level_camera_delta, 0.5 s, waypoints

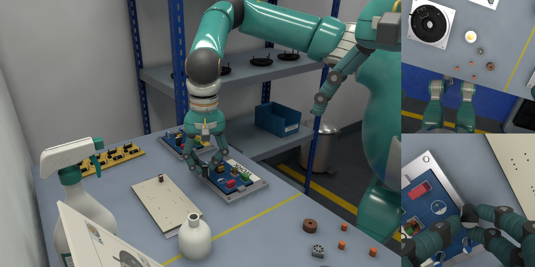R 0 373 582, 0 100 0, -100 -1 -7, 7, tips 0 -14 145, 12 16 147, -12 5 145. L 219 154 338, 0 100 0, -73 0 68, 126, tips 0 75 145, 12 -74 147, -12 -74 147. Camera 435, -1 44 90, 100 3 0

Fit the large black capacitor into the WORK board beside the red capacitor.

R535508504501432500493t500503498i500495498m500500500 L500500500
